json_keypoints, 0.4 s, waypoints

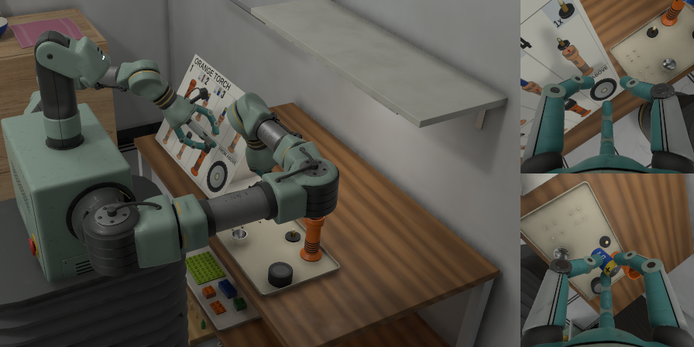R 513 46 189, 39 9 -92, 49 -86 13, 22, tips 0 -16 144, 17 10 146, -20 9 146. L 446 290 195, 61 -27 -75, -18 -96 21, 43, tips 0 30 147, 26 -15 146, -26 -15 147. Base. Camera -176 -1074 1079, 42 72 -55, 88 -48 3
{"right": {"points": [466.2, 35.8, 298.5, 503.0, 64.1, 185.9, 523.9, 27.8, 191.5], "thumb": [0.0, -16.1, 144.0], "index": [17.1, 9.8, 145.7], "middle": [-19.8, 8.6, 145.9]}, "left": {"points": [373.5, 323.0, 284.6, 440.5, 259.6, 201.4, 451.8, 320.6, 188.3], "thumb": [0.0, 29.7, 146.7], "index": [25.5, -15.2, 146.3], "middle": [-25.8, -14.8, 146.7]}, "base": [0.0, 0.0, 0.000]}

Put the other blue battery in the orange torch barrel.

{"right": {"points": [490.2, 8.3, 302.1, 537.6, 2.9, 191.1, 554.3, -15.3, 202.5], "thumb": [0.0, -15.1, 144.0], "index": [0.2, 6.6, 137.7], "middle": [-0.8, 6.6, 137.9]}, "left": {"points": [373.4, 322.9, 284.6, 440.4, 259.4, 201.5, 451.8, 320.5, 188.3], "thumb": [0.0, 29.0, 146.7], "index": [25.3, -14.6, 146.2], "middle": [-26.0, -15.6, 146.5]}, "base": [0.2, 0.0, 0.000]}
